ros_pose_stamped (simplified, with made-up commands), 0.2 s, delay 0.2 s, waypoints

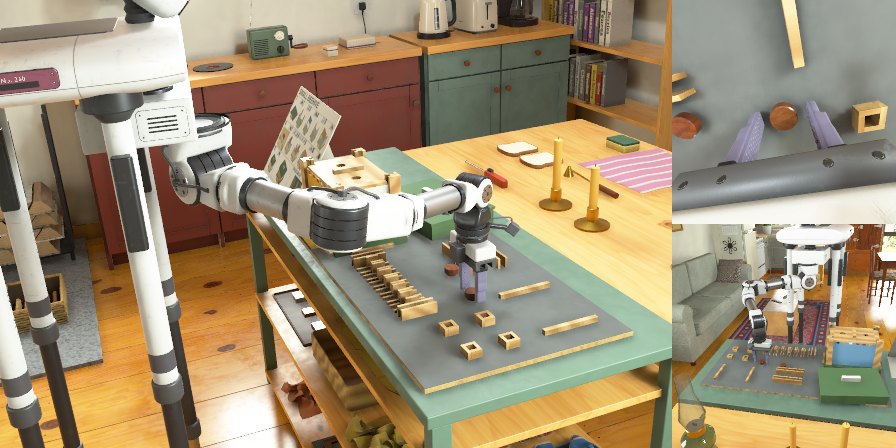R 757 -104 32, 0 0 -100, 14 -99 0, 52. Base. Camera 236 -1453 807, 16 91 -39, 98 -21 -7
pose: {position: {x: 0.7571, y: -0.1043, z: 0.0324}, orientation: {x: -0.998, y: -0.069, z: -0.002, w: 0.001}}
gripper: {position: 0.0522}
base: {forward: 0.0000, left: 0.0000, turn_left: 0.000}

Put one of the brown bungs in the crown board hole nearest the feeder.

pose: {position: {x: 0.7570, y: -0.1043, z: 0.0325}, orientation: {x: -0.998, y: -0.066, z: -0.004, w: 0.001}}
gripper: {position: 0.0191}
base: {forward: -0.0005, left: -0.0004, turn_left: 0.000}
